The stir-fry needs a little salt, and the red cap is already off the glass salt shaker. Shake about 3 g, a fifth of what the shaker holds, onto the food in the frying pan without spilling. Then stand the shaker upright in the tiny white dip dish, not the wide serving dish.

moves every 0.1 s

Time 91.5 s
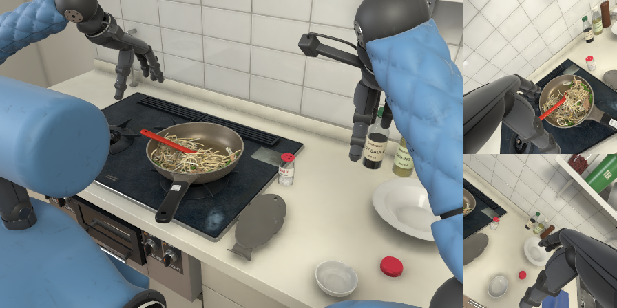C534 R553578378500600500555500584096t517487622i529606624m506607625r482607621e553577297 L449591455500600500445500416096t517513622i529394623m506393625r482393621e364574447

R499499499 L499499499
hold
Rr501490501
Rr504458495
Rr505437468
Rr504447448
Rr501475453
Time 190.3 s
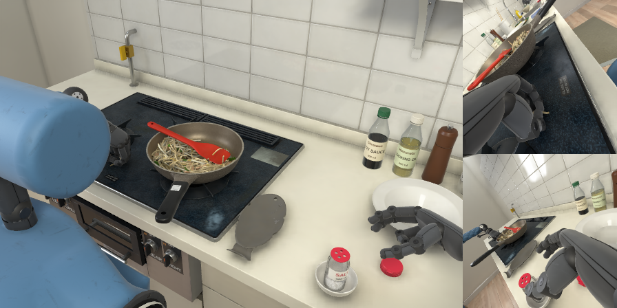C534 R572635381410543506509506599063t517507623i527587625m506586625r487540567e562604299 L416670490500600500403500523000t517460606i524451608m506456571r487460562e337616448

Lm500500497r500500497
L498499500m500500497
L498496500m500500497r500499498
L499492500m500500497
L499489499r500499499
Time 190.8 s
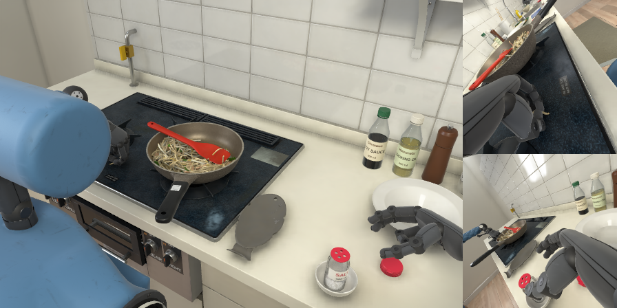C534 R572635381410543506509506599063t517507623i527587625m506586625r487540567e562604298 L416669490500600500403500522000t516460607i524451608m506456566r487459559e337616448

L499489499r500499499
L500489499
L500489499
L500487499
L499489499
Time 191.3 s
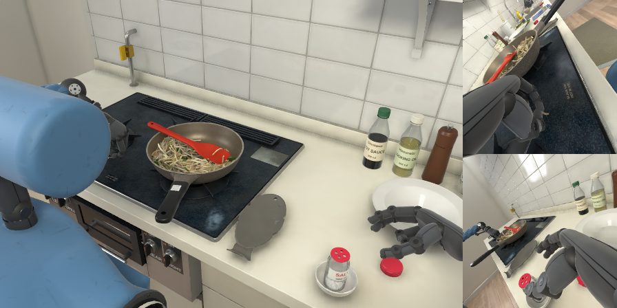C534 R572635381410543506509506599063t517507623i527587625m506586625r487540567e562604298 L416663490500600500403500522000t516459607i524451608m506456565r487458558e337614447

L499494499
hold
hold
hold
hold
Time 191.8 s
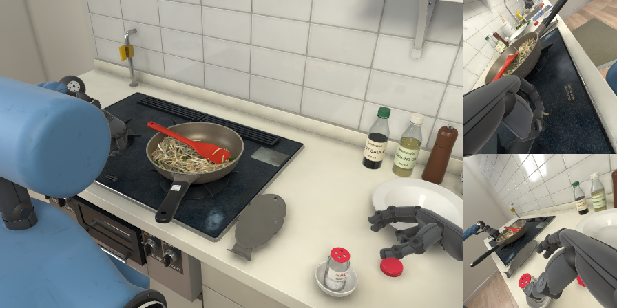C534 R572635381410543506509506599063t517507623i527587625m506586625r487540567e562604298 L416662490500600500403500522000t516459607i524451608m506456565r487458558e337614447

hold
hold
hold
hold
hold
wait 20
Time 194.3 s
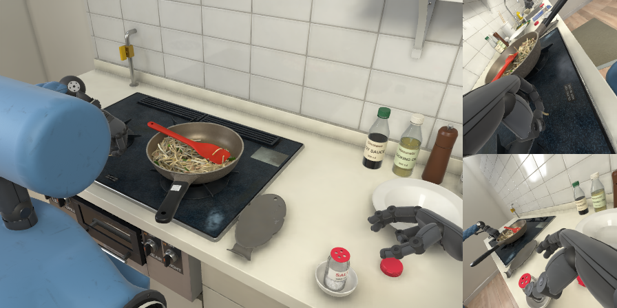C534 R572635381410543506509506599063t517507623i527587625m506586625r487540567e562604298 L416662490500600500403500522000t516459607i524451608m506456565r487458558e337614447

L501490498
L503480497
L504472496
L506468495500499500500
L513465493500498500500e510487505
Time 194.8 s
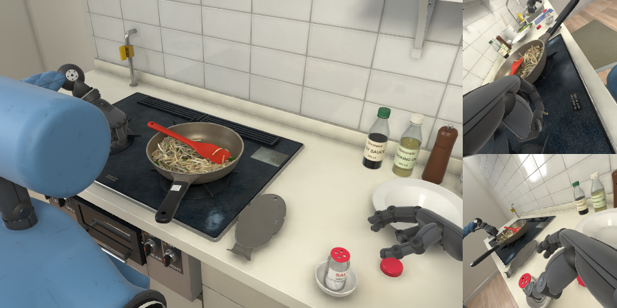C534 R572635381410543506509506599063t517507623i527587625m506586625r487540567e562604298 L418651489500600500402500522000t516459607i524451608m506456565r487458558e338611448

L521465491500497500500e513486506
R499499499 L530473488500495500500e517489508
L537483487500493500500e520492509
L541491487500492499500e522493509
L542495486500492499500
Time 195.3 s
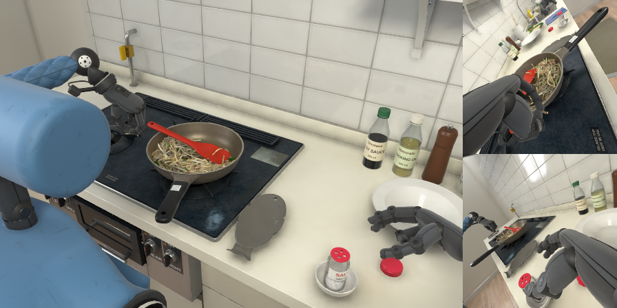C534 R572636381410543506509506599063t517507623i527587625m506586625r487540567e562604298 L435639483500600500401500511000t516459607i524451608m506456565r487458558e346605452

L542499486500492500500
L541502487500492500500
L536510488500493499500
L530518490500495499500
L520523493500497499500e515503504
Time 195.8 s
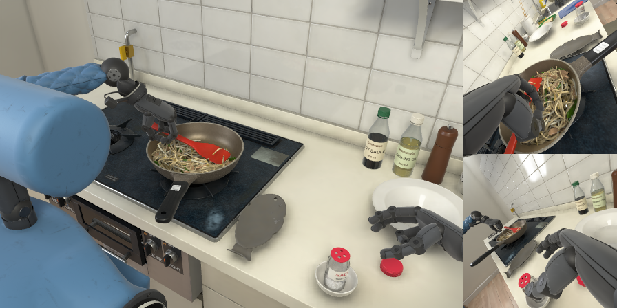C534 R572636381410543506509506599063t517507623i527587625m506586625r487540567e562604299 L456644477500600499400500498000t516459607i524451608m506456565r487458558e360605456

L511523496e510506503
L505518498e506507502
L502513498e503506501
L500506499e503504501
hold
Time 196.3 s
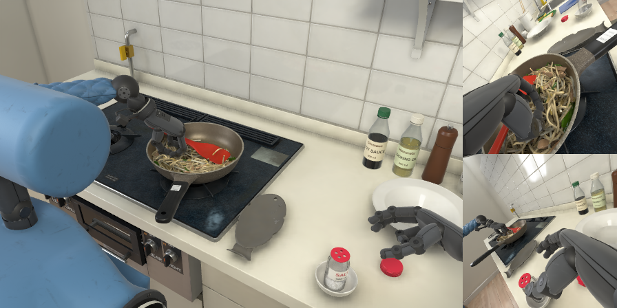C534 R572636381410543506509505599063t517507623i527587625m506586625r487540567e562604298 L460653475500600499400500497000t516459607i524451608m506456565r487458558e362607456

L499499500
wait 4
Lt501500500i500500499m500500501r500500501
Lt501508502i501490501m500500505r500501504
Lt501515501i502481501m500501508r500502507
Lt501516501i502481501m500501508r500502507
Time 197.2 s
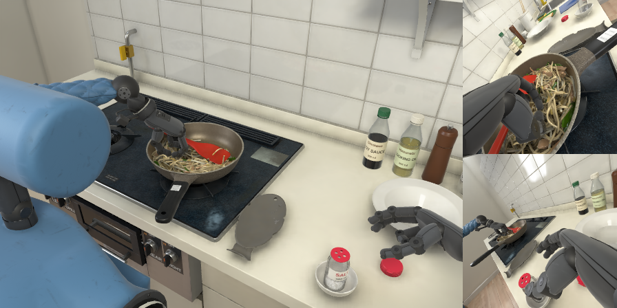C534 R572636381410543506509506599063t517507623i527587625m506586625r487540567e562604298 L460653476500600499400500497000t517466608i525442609m506457569r487459562e362607456

Lt500512501i501488500m500500505
Lt500505500r500500502
Lm500499501
hold
L499499499
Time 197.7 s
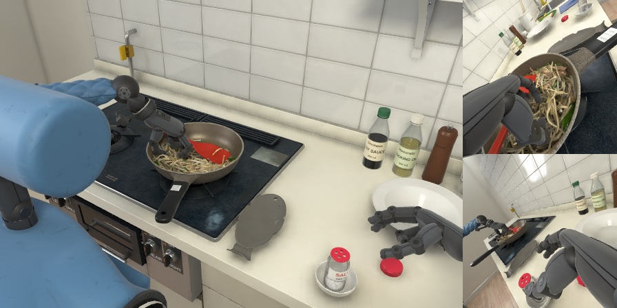C534 R572636381410543506509506599063t517507623i527587625m506586625r487540567e562604298 L460653476500600499400500497017t517477608i526430609m506456575r487460566e362607456

hold
hold
hold
hold
hold
L499493499
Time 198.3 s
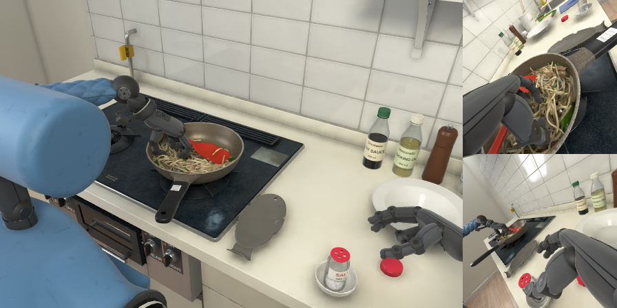C534 R572636381410543506509506599063t517507623i527587625m506586625r487540567e562604298 L460653475500600499400500497017t517477608i526430609m506456575r487460566e362607456

L499484499
L498473499501499500500
L496465499
L490461498500496500500
L483460496499493500500
